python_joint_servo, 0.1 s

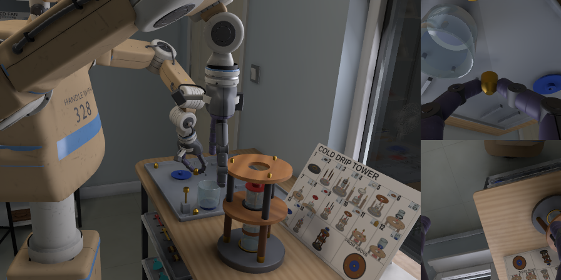R joints 125 22 -103 104 -84 32 79, 366 -184 410, 0 0 -100, 0 100 0, 126, tips 0 -74 146, 0 74 147. L joints 83 46 -117 105 -72 -35 120, 374 419 132, 23 35 -91, -85 53 0, 13, tips 0 13 145, 0 -16 145. Torso joints 662. Base. Camera 274 -857 687, 11 94 -33, 99 -10 5
right.servo_j([2.184, 0.387, -1.796, 1.806, -1.458, 0.550, 1.387])
right.gripper.move(0.126)
right.move_thumb(0.000, -0.074, 0.146)
right.move_index(0.000, 0.074, 0.147)
left.servo_j([1.455, 0.803, -2.041, 1.836, -1.260, -0.608, 2.090])
left.gripper.move(0.013)
left.move_thumb(0.000, 0.013, 0.145)
left.move_index(0.000, -0.016, 0.145)
torso.move(0.662)
base.move(0.000, 0.000, 0.000)

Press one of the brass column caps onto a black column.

right.servo_j([2.186, 0.388, -1.794, 1.808, -1.459, 0.551, 1.388])
left.servo_j([1.570, 0.719, -2.052, 1.877, -1.301, -0.542, 2.048])
left.gripper.move(0.000)
left.move_thumb(0.000, -0.011, 0.131)
left.move_index(0.000, 0.020, 0.124)
